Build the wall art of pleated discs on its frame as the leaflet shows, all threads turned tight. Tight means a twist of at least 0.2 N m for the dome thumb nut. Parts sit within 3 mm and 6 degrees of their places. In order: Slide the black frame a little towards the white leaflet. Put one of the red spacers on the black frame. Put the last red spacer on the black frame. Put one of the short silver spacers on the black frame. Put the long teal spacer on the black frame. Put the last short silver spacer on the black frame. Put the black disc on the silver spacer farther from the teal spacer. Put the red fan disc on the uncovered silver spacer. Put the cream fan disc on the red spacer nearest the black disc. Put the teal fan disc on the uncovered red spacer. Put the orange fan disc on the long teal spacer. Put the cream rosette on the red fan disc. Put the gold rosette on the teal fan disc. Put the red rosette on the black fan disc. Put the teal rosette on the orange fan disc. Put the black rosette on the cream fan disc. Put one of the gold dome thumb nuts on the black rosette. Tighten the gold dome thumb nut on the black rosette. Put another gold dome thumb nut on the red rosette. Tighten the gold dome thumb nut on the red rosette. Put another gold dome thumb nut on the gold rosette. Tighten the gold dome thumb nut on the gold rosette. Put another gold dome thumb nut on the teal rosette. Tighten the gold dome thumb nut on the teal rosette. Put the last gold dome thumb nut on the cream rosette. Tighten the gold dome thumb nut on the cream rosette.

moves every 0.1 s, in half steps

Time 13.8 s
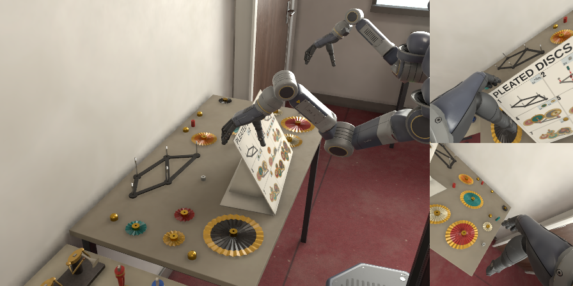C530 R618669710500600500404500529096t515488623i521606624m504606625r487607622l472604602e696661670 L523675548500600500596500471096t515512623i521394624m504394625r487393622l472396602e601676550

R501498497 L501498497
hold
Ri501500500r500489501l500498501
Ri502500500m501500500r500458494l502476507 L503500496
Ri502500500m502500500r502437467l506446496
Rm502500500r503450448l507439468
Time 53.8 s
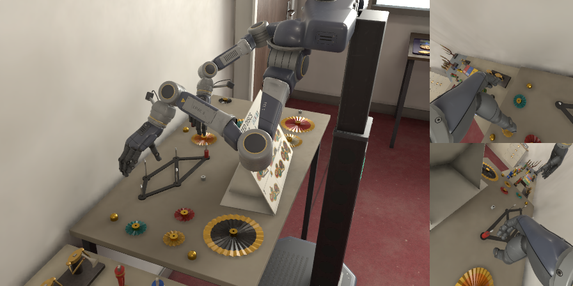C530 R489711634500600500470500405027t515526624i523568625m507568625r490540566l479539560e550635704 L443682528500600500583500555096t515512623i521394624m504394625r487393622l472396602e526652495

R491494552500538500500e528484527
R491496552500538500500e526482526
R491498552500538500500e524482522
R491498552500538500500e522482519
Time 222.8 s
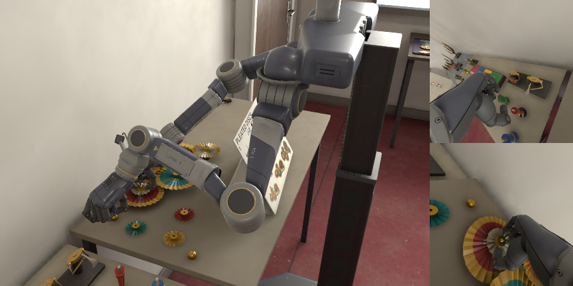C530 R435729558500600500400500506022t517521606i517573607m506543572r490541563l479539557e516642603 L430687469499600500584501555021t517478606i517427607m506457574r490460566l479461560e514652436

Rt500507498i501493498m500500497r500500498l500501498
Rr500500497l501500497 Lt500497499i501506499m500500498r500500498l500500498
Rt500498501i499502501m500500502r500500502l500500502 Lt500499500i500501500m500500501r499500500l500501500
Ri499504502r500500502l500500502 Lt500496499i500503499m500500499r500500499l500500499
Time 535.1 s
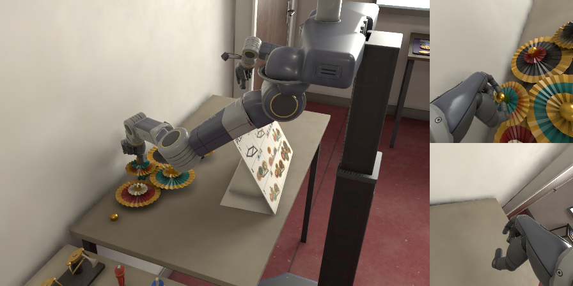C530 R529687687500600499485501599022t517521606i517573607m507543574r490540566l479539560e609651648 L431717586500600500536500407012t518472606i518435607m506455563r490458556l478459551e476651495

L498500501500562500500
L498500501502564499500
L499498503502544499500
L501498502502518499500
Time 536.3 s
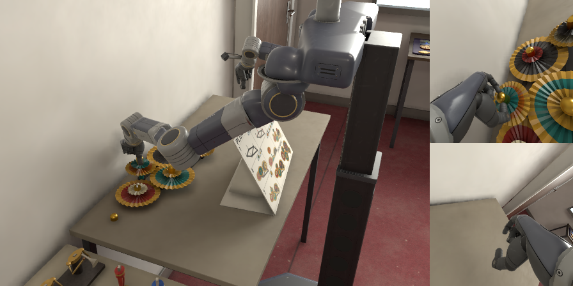C530 R529687687500600499485501599022t517521606i517573607m507543574r490540566l479539560e609651648 L430717586500600500535500406016t518475606i518432607m506455563r490457556l478458550e476650496

L503498498500438500500
L503498498500440500500m500501503r500502502l500501502
L502498496500436500500m500501507r500501504l500501503
L502500496500428500500t499500500m500501508r500502507l501502506e505510523
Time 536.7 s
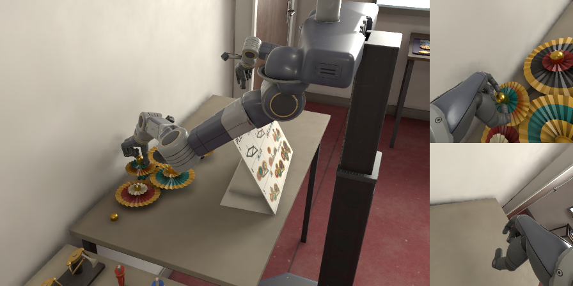C530 R529688687500600499486501599022t517521606i517573607m507543574r490540566l479539560e609651648 L431718585501600500574499433019t518477606i517429607m506457568r490458559l478459553e476651494

L501498497500416500500m500500506l501501503
L501498497500406500500m500500505r500500504
L502498496500400500500r500500502l501501503e513502582
L505500497498398501500r500500502l500501504
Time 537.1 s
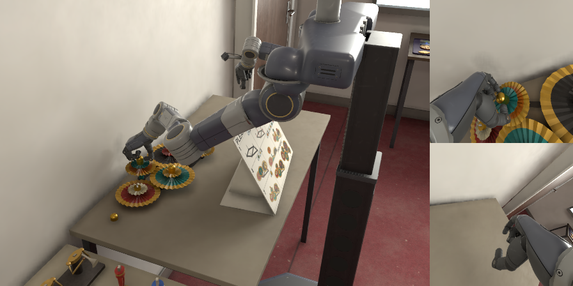C530 R529688687501600499486501599022t517521606i517573607m507543574r490540566l479539560e609651648 L431717585501600501600499498018t517477606i517429607m506457574r490459564l479461557e478653506

L503498498498402501500l500501503
L503498498500408500500r500501501
L505498497500432500500r500501501
hold
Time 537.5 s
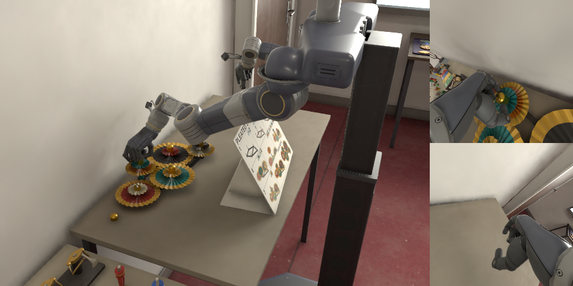C530 R529688687500600499485501599022t517521606i517573607m507543574r490540566l479539560e609651648 L431717586500600501585500552018t517477606i517429607m506457574r490460565l479461559e484649527

L501500494499494498500r500500501
L501498494
L502498496500500500500
L502498499
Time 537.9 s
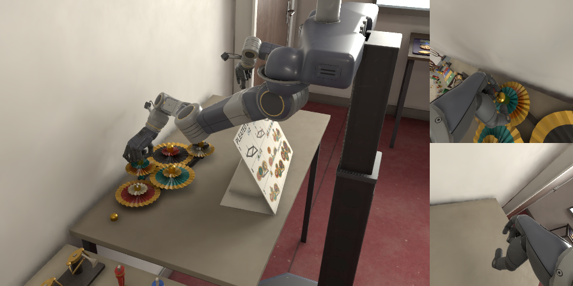C530 R529687687500600499485501599022t517521606i517573607m507543574r490540566l479539560e609651648 L431717585501600500585499553018t517477606i517429607m506457574r490460566l479461559e485649528

hold
Lt500499500
L501498497500502500500t501491500i501509500
L501498497500504500500t500496500i500501500
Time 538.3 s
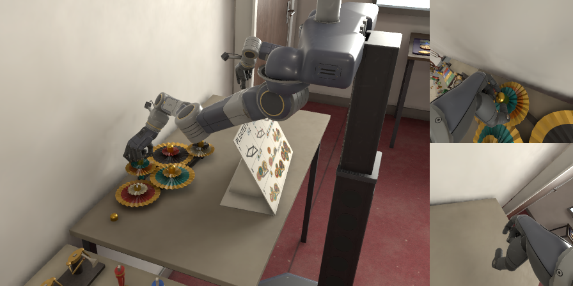C530 R529688687500600499486501599022t517521606i517573607m507543574r490540566l479539560e609651648 L431717586501600500585500552012t517473606i517433608m506457574r490460566l479461559e485649529

L501498497500504500500t500497499i500503499m500500499r500500498l500500499
L501498497501506502500t500502499m499500500r499500500l501500500
L501498497501506502500t500499499i501506499m500500498r500500498l500499499
L502498496500506500500t500495498i501508498m500500497r500500497l501500497e495494496
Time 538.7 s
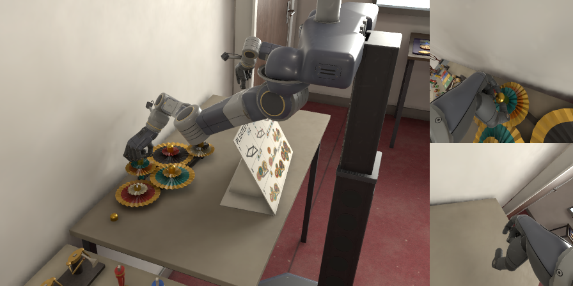C530 R529688687500600499485501599022t517521606i517573607m507543574r490540566l479539560e609651648 L431717586500600500587500549013t517473606i517434607m506457573r490460565l479461559e484649527

L499500496500530500500l501500497
L499500498500568500500t500493498i501508497m500500497r500500497l501499498
L499500496502592499500m500500497r500500497l501499498e472522396
L498500497502600499500t501493498m500500497l500500498
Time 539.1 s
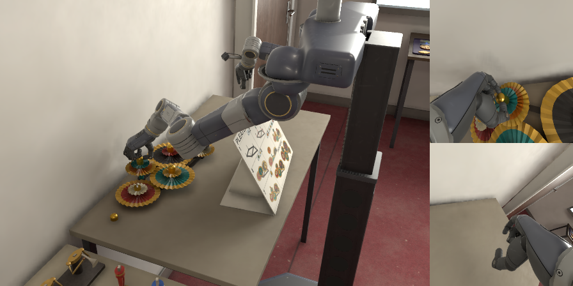C530 R529687687500600499485501599022t517521606i517573607m507543574r490540566l479539560e609651648 L431717586501600500600499498011t517472606i518435608m506457569r490460561l479460555e480652512

L498500497500600500500m500500497r500500497l500500498
L499500498500596500500m500500497l500500498e486494428
L499500498501588502500
L499500498503578501500m500500497r500499498l500499498
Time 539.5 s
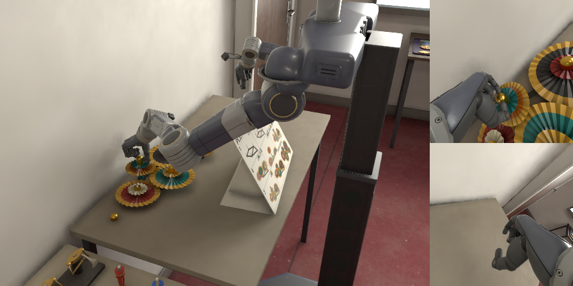C530 R529688687500600499485501599022t517521606i517573607m507543574r490540566l479539560e609651648 L431717586500600499580499440011t518472606i517435608m506457565r490460559l479460553e477652496

L500500500502570499500
L498500501501564502500
L498500501501560502500m500498499r499499499l500499499
L498500501502558499500
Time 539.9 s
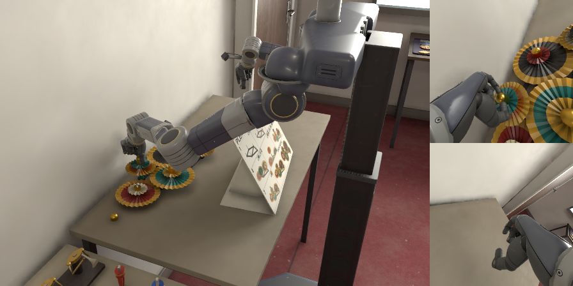C530 R529687687500600499485501599022t517521606i517573607m507543574r490540566l479539560e609651648 L431717586500600499537499407012t518472606i518435608m506455563r490459557l478459551e475650494

L497500499500560500500
L498500501501564502500r500498499
L498500501503556501500
L501500502502532499500
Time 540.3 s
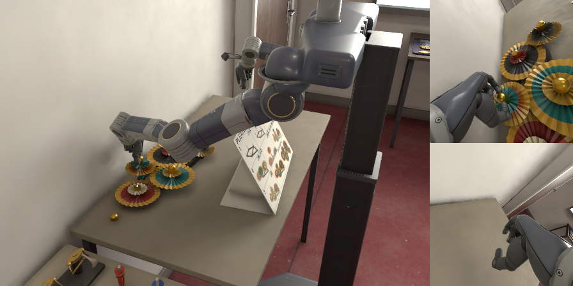C530 R529687687500600499485501599022t517521606i517573607m507543574r490540566l479539560e609651648 L430717586500600500498500400012t519472606i518435608m506455563r490457556l478458551e476649503

hold
hold
L501498497
hold
hold
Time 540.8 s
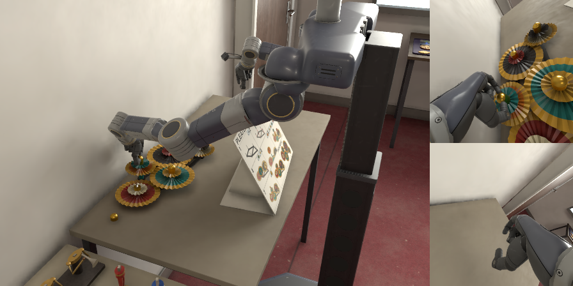C530 R529688687500600499486501599022t517521606i517573607m507543574r490540566l479539560e609651648 L430717586500600500494500400012t519472607i518436608m506455563r490457556l478458551e476648504

hold
hold
Lt498493497
hold
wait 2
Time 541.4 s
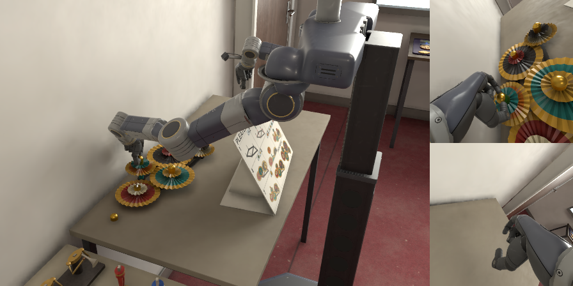C530 R529687687500600499485501599022t517521606i517573607m507543574r490540566l479539560e609651648 L430717586500600500494500400012t518472607i518435608m506455563r490457556l478458551e476648504

L502500499500498500500t499496498i501505498
L500500500500490500500t500499500i500501500
L499502498500466500500t500501500i500499500
L501502497499442498500t500503500i500497500
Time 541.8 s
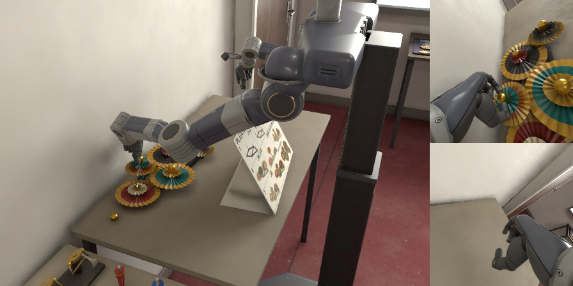C530 R529687687500600499485501599022t517521606i517573607m507543574r490540566l479539560e609651648 L430717586500600500505500400013t519473607i517435608m506455563r490457556l478458551e476650501

L503500498499434498500t499504500i499496500
L503498498500436500500t500505501i500496500e495494470
L503498498501440502500t500503500i500497500
L502498496500440500500t500501500i500498500m500501503r500502502l500501502
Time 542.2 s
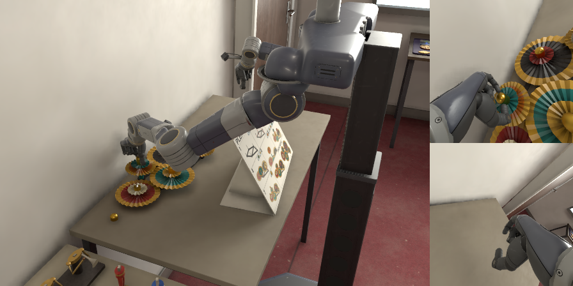C530 R529688687501600499486501599022t517521606i517573607m507543574r490540566l479539560e609651648 L430718586500600499546499411020t518477607i517431608m506455563r490457556l478458551e475650494

L502498496500436500500t499499499m500502507r500501504l500501503
L502500496500430500500m500502507r500502507l501502506
L502500496500418500500m500501507l500500504e510514541
L502498496500406500500m500500505r500500504l500500502
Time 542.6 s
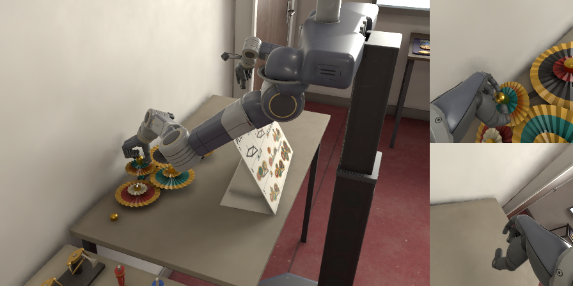C530 R529687687500600499486501599022t517521606i517573607m507543574r490540566l479539560e609651648 L431718585501600500588499452019t517477606i517429608m506457571r490459562l478460556e477652498

L503498498500400500500r500500502l500500502e515502584
L503500498500398500500r500500502
L503500498498400501500
L503500498498406501500r500500502l500500501
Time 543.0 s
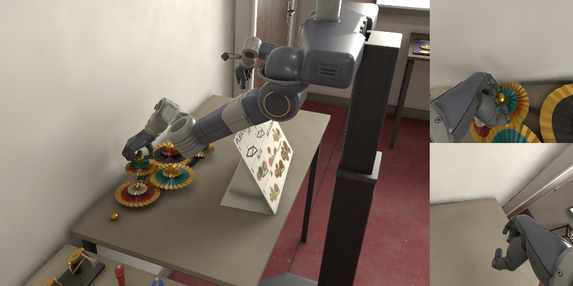C530 R529688687500600499486501599022t517521606i517573607m507543574r490540566l479539560e609651648 L431718586500600501597499525019t517477606i517429608m506457574r490459565l478460558e481652518

L505498497498432501500r500501501
L507498496499470498500m500500501l501500501
hold
hold
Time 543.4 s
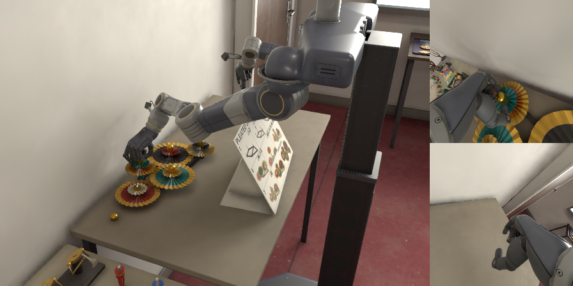C530 R529688687500600499485501599022t517521606i517573607m507543574r490540566l479539560e609651648 L431718586500600500585500553019t517477606i517429608m506457574r490460566l479460559e485649529

Ll500501501
hold
Lt500495500i500505500
L499498498500502500500t500490500i501509500
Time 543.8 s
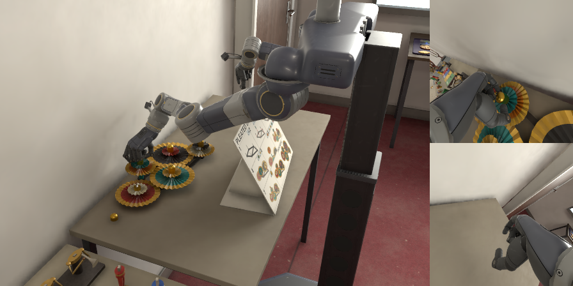C530 R529688687500600499485501599022t517521606i517573607m507543574r490540566l479539560e609651648 L431718586501600500585500553017t517476606i517430608m506457575r490460566l478461560e485649529

L498498497501504502500t500498500i500503499m500500499l500500499
L499498496501506502500t500497499i500503498m500500497r500500498l501499498
L501498494500506500500t501494497i501505496r500500497l501500497
L501498497500506500500m500500497r500500497l501499497
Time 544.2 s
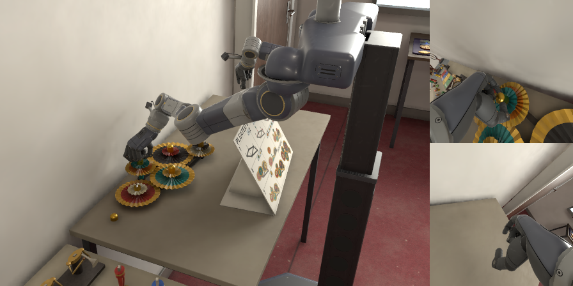C530 R529688687500600499486501599022t517521606i517573607m507543574r490540566l479539560e609651648 L431718586500600500587500549011t517472606i518435607m506457572r490460564l479461558e484649527

L499498496500514500500t500492497i501506498m500500497r500500497e490498485
L498498497500548500500i501507498m500500497r500500497l500500498
L498498497500584500500m500500497r500500497l500500498
L497498495502598499500t501492497m500500497r500500497l500500498e473518393
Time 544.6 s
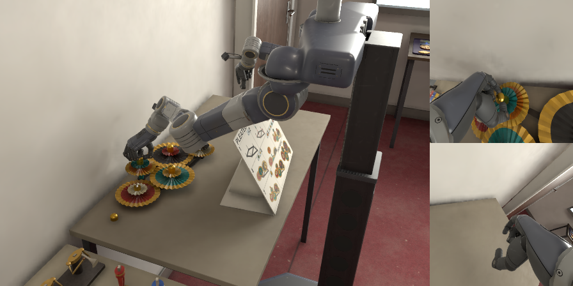C530 R529688687500600499485501599022t517521606i517573607m507543574r490540566l479539560e609651648 L431717586500600500599500517011t517472607i518435607m506457568r490460561l479460555e481652515

L498500497502600499500m500500497r500499497l500499498
L498500497500598500500e485498419
L497500499501594502500i501506498m500500497r500499498l500499498
L497500499503584501500
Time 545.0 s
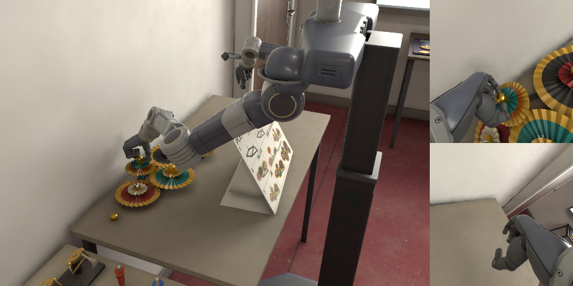C530 R529687687500600499485501599022t517521606i517573607m507543574r490540566l479539560e609651648 L431718586500600499584499446011t518472607i518435607m506457565r490459558l478459552e477652497

L499500498502574499500
L497500499500568500500m500499499r499499499l500499499
L497498499501562502500
L497498499503560501500
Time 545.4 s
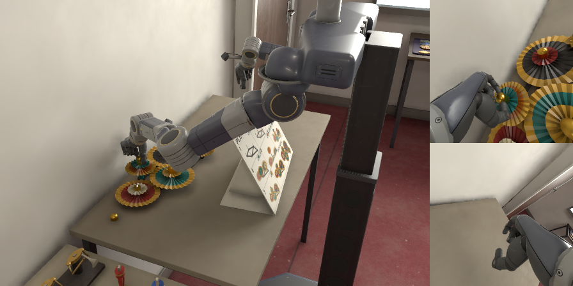C530 R529688687500600499485501599022t517521606i517573607m507543574r490540566l479539560e609651648 L430718586500600499547499412011t518472607i518435607m506456563r490458556l478458551e475650494

L497498499502560499500r500498499
L497500499500562500500
L498500501503564501500
L498498501503546501500
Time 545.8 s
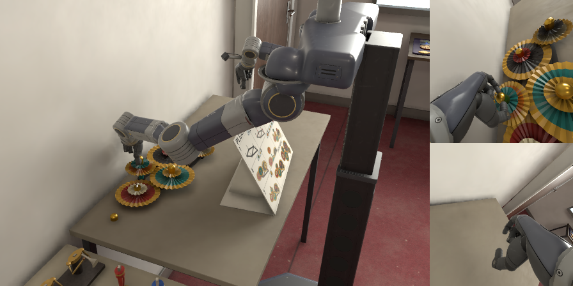C530 R529687687500600499485501599022t517521606i517573607m507543574r490540566l479539560e609651648 L430718586500600499502499400011t519472606i518435608m506456563r490457556l478458551e476649502

hold
hold
hold
L501498497
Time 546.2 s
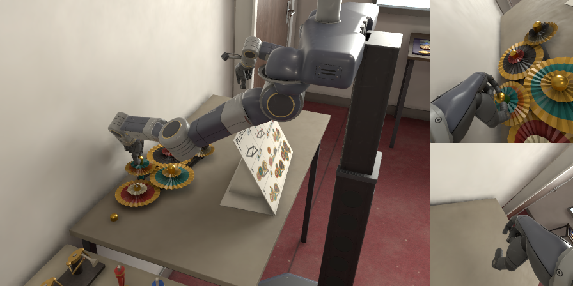C530 R529687687500600499485501599022t517521606i517573607m507543574r490540566l479539560e609651648 L430718586500600500494500400011t519472606i518435608m506456563r490457556l478458551e476649505

hold
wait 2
Lt498492496m500499500
hold
hold
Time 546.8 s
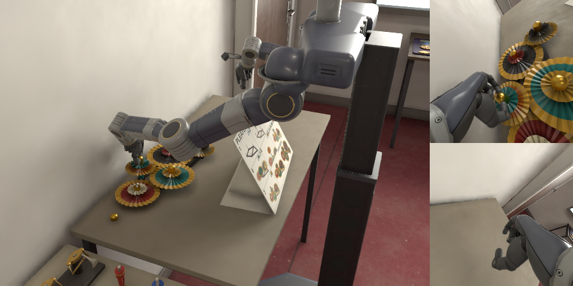C530 R529687687500600499486501599022t517521606i517573607m507543574r490540566l479539560e609651648 L430718586500600500494500400012t519472606i518435608m506455563r490457556l478458551e476649505

L501498497
Lt499494497i501505498
L499498498500498500500t499498499i500502499
L500498500500494500500t500501500i500499500
